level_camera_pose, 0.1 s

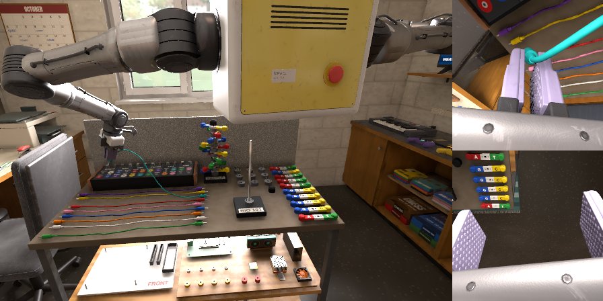R 446 57 1024, 0 100 0, 97 0 25, 94. L -479 354 880, -31 95 6, 71 27 -65, 10. Camera 528, 0 36 93, 100 1 0
R611514506500600500597500525094 L380588470469595506571527435010

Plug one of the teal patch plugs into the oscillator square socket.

L385585473479597514579525444000
